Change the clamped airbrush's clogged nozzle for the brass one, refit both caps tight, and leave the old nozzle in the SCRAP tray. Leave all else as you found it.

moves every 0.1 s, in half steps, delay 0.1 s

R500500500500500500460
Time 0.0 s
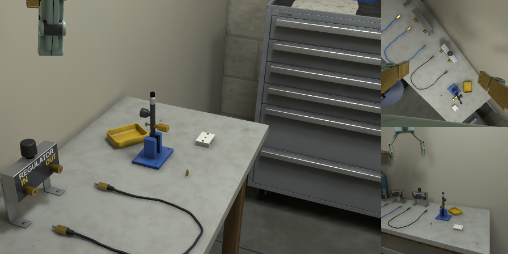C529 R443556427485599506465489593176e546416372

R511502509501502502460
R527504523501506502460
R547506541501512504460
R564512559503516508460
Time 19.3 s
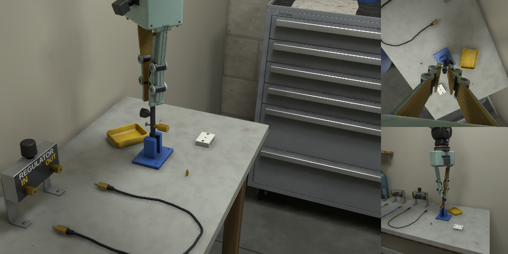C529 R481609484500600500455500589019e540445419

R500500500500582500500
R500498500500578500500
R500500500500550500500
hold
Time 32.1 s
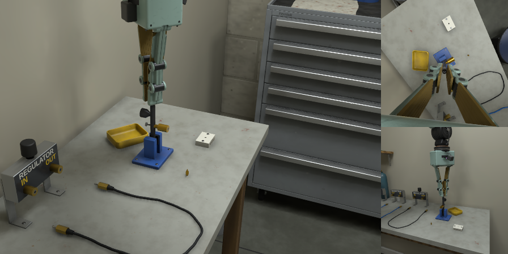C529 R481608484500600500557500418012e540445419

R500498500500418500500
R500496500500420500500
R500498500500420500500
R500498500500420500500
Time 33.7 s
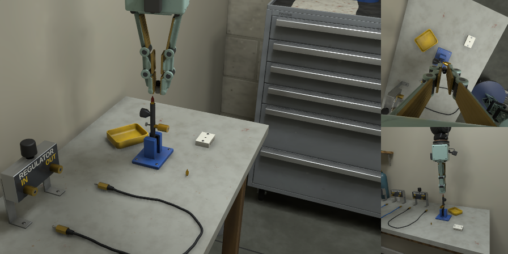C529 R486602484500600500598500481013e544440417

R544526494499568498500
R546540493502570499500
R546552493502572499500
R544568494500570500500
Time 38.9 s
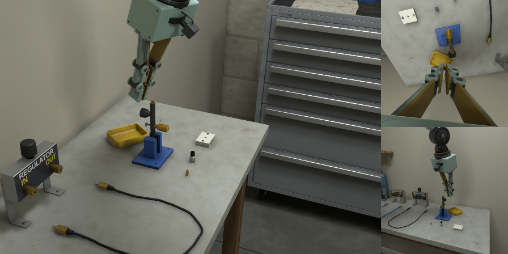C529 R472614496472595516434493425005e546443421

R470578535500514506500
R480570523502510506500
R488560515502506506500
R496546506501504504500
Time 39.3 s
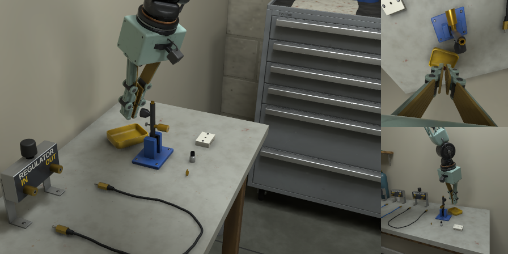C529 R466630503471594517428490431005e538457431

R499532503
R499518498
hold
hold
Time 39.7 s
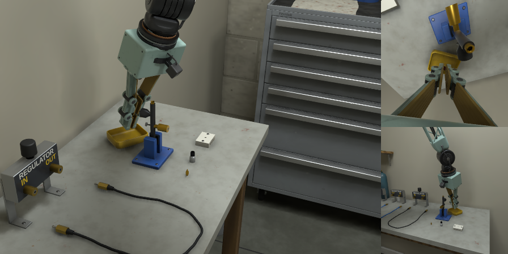C529 R466636503470594518427490432005e536462433

hold
hold
R500512500
R500524500
R501532502
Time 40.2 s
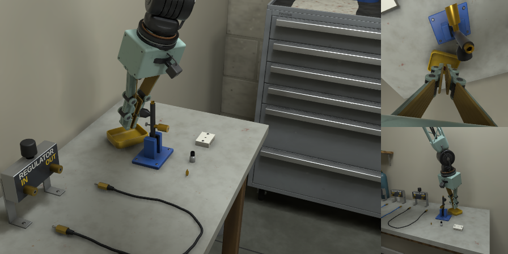C529 R466636503470594517427490432005e536463434

R500528500
R500522500
R500514500500500500510
R500504500500500500508
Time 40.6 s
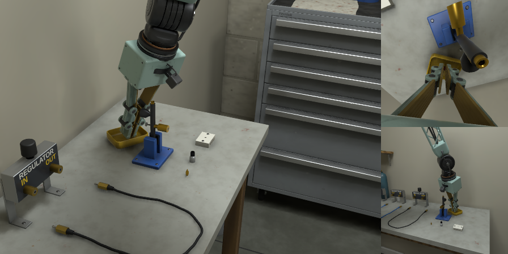C529 R465642503470594517427490432005e534467436

hold
hold
hold
hold
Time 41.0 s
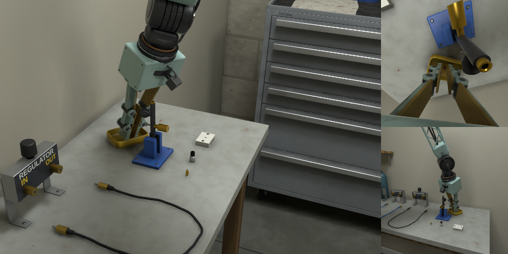C529 R465643503470594517427490432014e534467436

hold
hold
hold
hold
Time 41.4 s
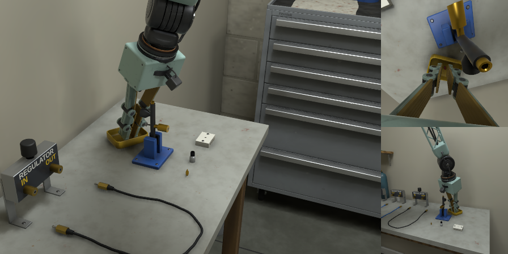C529 R465643503470594517427490432014e534467436

hold
hold
hold
hold
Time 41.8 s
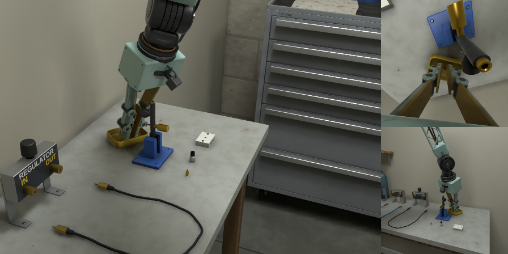C529 R465643503470594517427490432014e534467436

hold
hold
hold
hold
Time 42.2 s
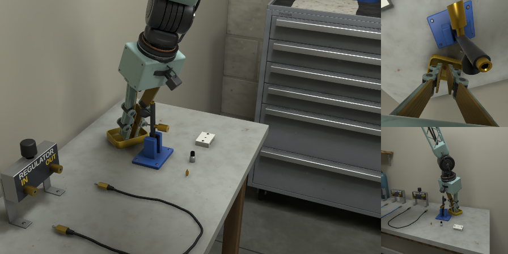C529 R465643503470594517427490432014e534467436

hold
hold
R500480500500500500504
R500456500
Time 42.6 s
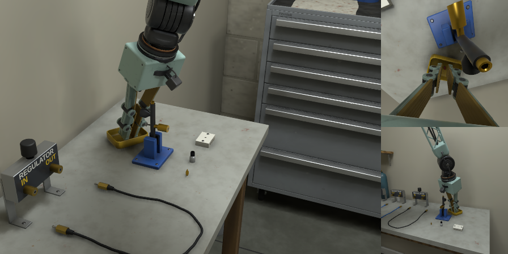C529 R465643503470594517427490432014e534467436

R503426497
R508414493499498498500
R514402485501494497500
R522402478501490497500
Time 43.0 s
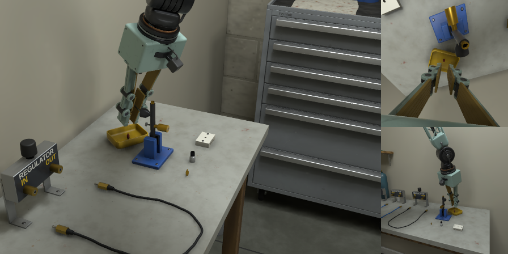C529 R466629503470594518428490432018e538458431

R533408466501486497500
R541414459501480497500
R551428445501476497500
R560444438501474496500
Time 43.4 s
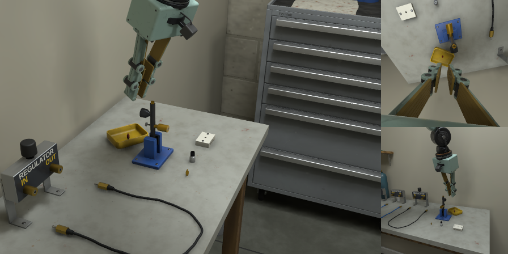C529 R473610496469594517435493425018e547442421

R568466431501470496500
R569486429501468496500
R566510432501470497500
R558530439501474496500
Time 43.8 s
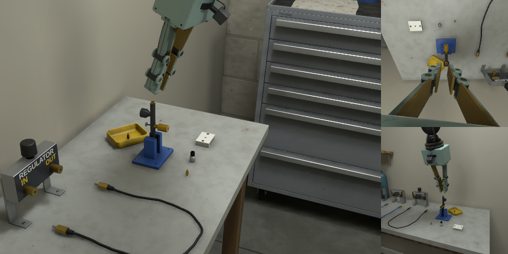C529 R486601483468594514451496413018e558429413

R549548450501478496500
R541556457499482496500
R533560466499486498500
R527562474499488498500
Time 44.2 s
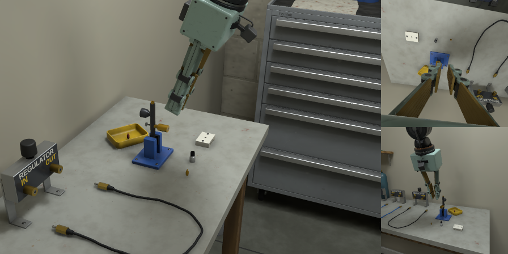C529 R497609472467594511466499406018e560428413

R522566478499490498500
R517568482499492498500
R513566487
R510562491502498499500
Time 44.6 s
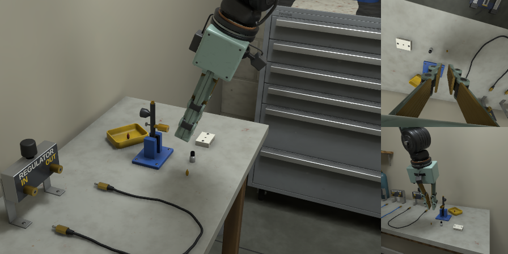C529 R501622467467594509473500404018e557435420

R506556494
R503546497500498500500
R502536499
R502530499
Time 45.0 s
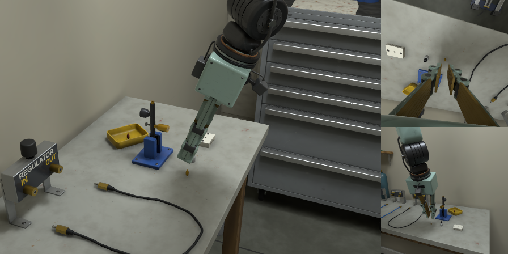C529 R503634466467594509475500403018e553443427

R501518497
hold
hold
hold
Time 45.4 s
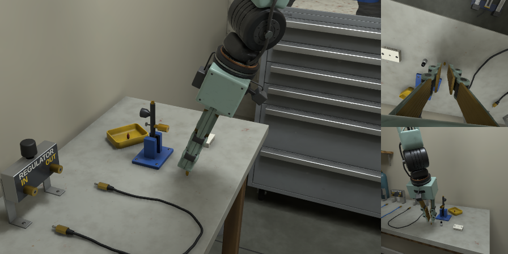C529 R503639466467594508475500403018e551446430

hold
R501510502
R499520503
R499526503
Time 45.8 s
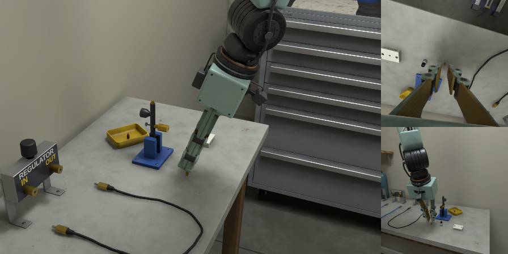C529 R503640466467594508475500403018e551447430

R500524500
R500516500
R500508500
R500502500
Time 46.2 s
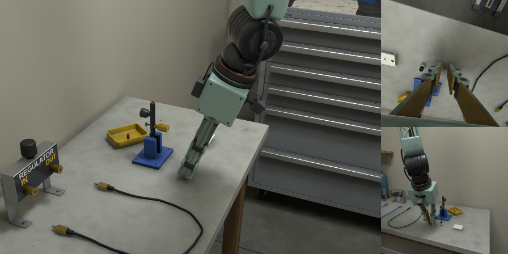C529 R503644466467594508475500403018e549451433

hold
hold
R500498500500500500482
hold
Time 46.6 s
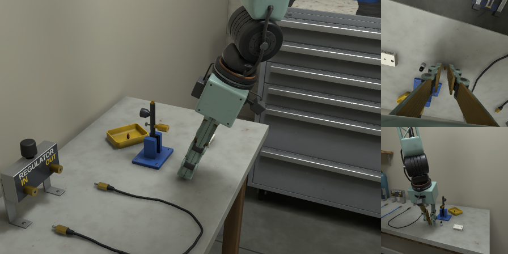C529 R503644466467594508475500403018e549451433

hold
hold
hold
hold
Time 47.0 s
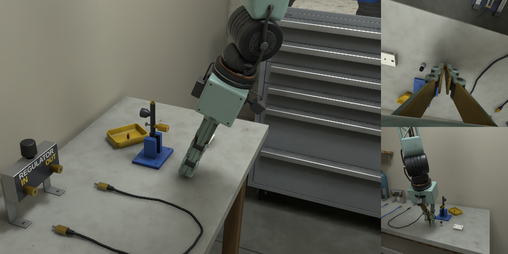C529 R503644466467594508475500403005e549451433

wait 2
R500488500
R500470500
R498448501
R495436504499502498500
R492432507499504498500
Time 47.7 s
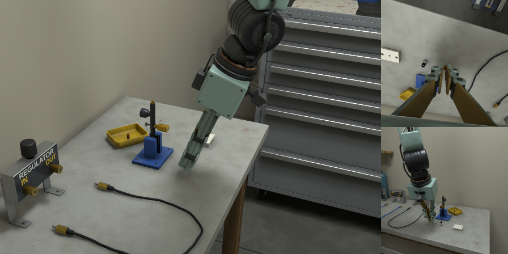C529 R503638466466594509475500403005e551446430

R487434511499506498500
R482438515500506500500
R477442518500508500500
R476446523500510500500
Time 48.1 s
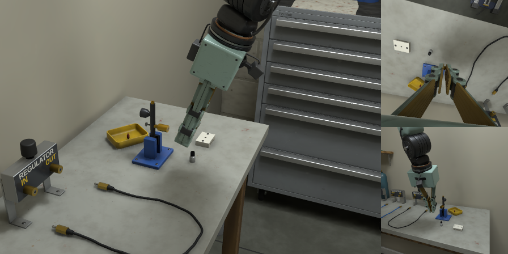C529 R500624468468594510471500404005e555436421

R473450526500512500500
R470452529500512500500
R464454531500514500500
R463458533501516502500
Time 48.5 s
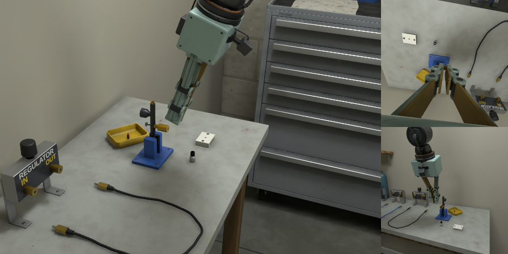C529 R494613474469594512464500407005e557432415

R461466534501516502500
R464474531503514501500
R469482527503512501500
R475496521503510501500
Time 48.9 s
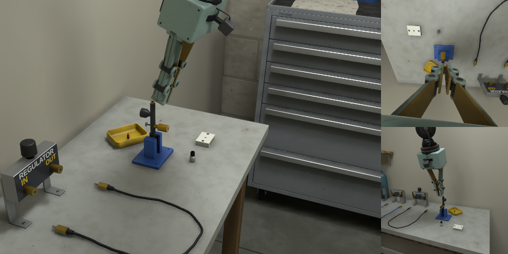C529 R486605480470594515454500411005e555431413

R480506517501508502500
R488506508
hold
hold
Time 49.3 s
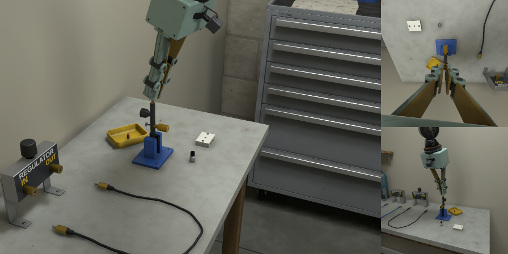C529 R482606484471594517449500414005e553433414

hold
R500504500
R500506500
R500508500
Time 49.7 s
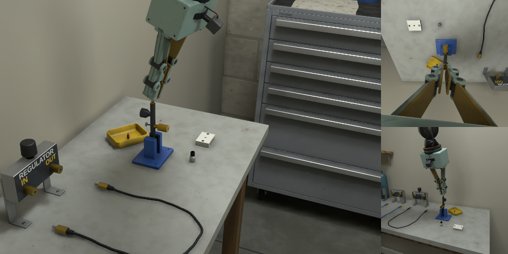C529 R482606484471594517449500414005e553432414

R500508500
R500508500
R500508500
hold
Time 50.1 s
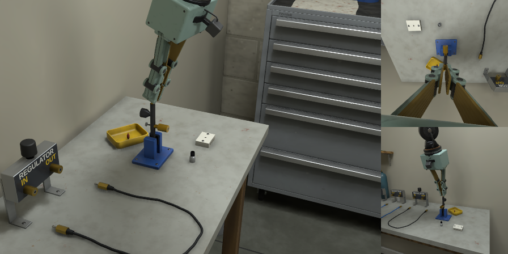C529 R482607484471594517449500414005e552433414

hold
R500502500500500500518
hold
hold
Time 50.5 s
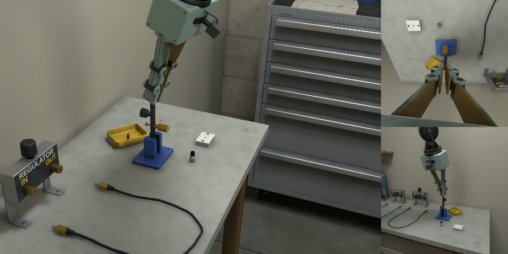C529 R482608484470594517449500414005e552434414

hold
hold
hold
R500496500
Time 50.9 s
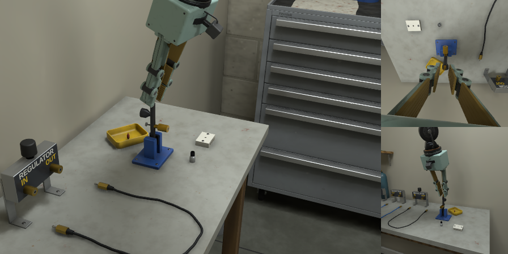C529 R482608484471594517449500414024e552434415

R500486500
R502476499500498500500
R512480498502486493500
R527492498501472485500
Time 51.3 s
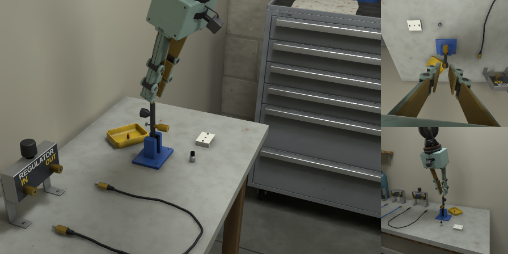C529 R483605484471594517450500413024e553432413

R542516494501456477500
R555538494501442470500
R563560494498434469500
R565576493496432468500
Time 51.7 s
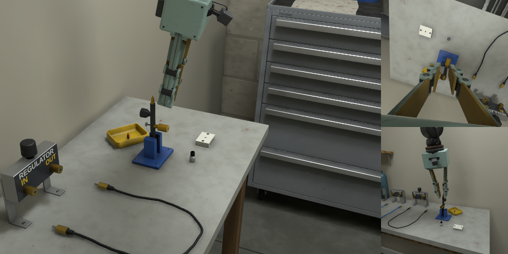C529 R492609482482598510485507401024e553433415

R557586494493440473500
R544588492493452479500
R530580494496468487500
R518568498497480491500
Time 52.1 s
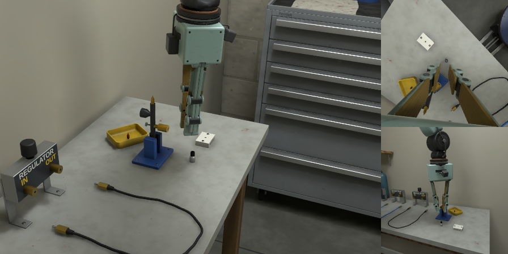C529 R503627481497600501526502404024e548444425

R508552499498490494500
R504538499
R501518497502500499500
hold
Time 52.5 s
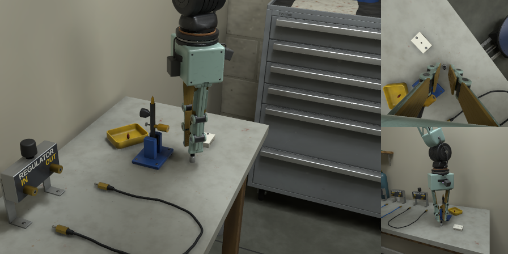C529 R505637481500600499533499405024e544453431

hold
hold
R500514500
R500528500
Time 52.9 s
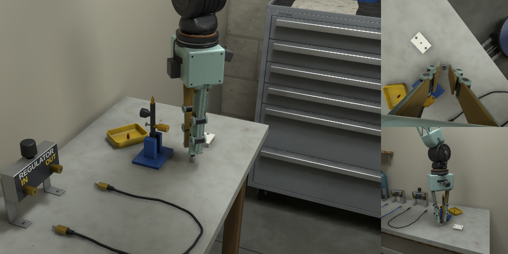C529 R505637481500600500533500405024e544453431

R498536501
R498532501
R500522500
R500512500
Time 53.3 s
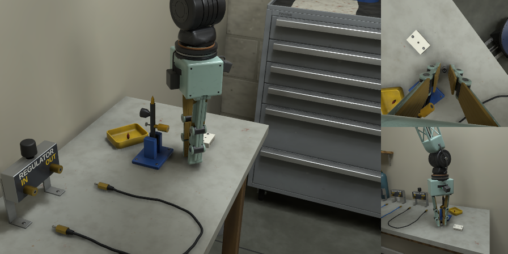C529 R505644481500600500533500405024e541458433

R500502500
hold
hold
R500500500500500500476
R500500500
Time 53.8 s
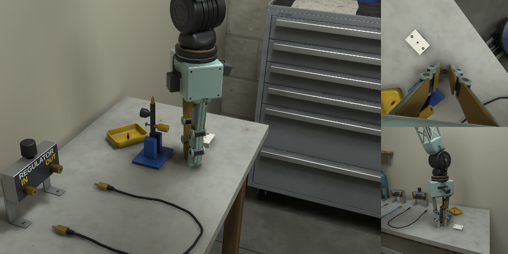C529 R505645481500600500533500405024e541459434

hold
hold
hold
hold
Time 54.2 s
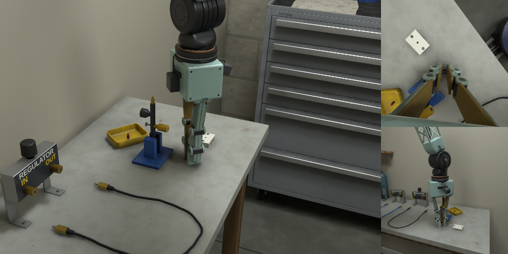C529 R505645481500600500533500405012e541459434

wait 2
R500488500
R500472500
R499446498500496500500
R496426499500490500500
